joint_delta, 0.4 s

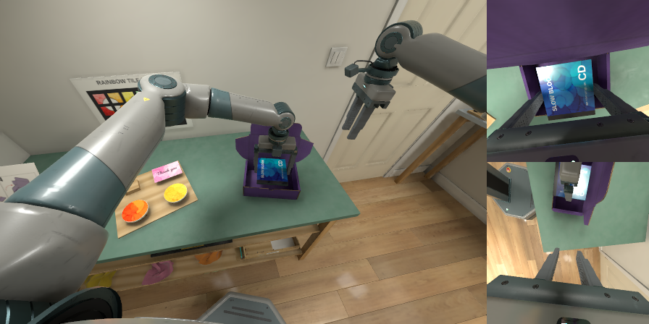R joints 95 40 -80 85 93 -104 -48, 674 -275 301, -1 0 -100, 100 7 -1, 44. L joints 93 8 -108 81 95 -73 76, 634 -36 102, 0 0 -100, 7 -100 0, 124. Torso joints 729. Base. Head 9 46. Camera 137 10 655, 69 11 -72, 15 -99 0

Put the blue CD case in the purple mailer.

R500500500499500500500500 L479492494470490509477490 B500500500 E499500
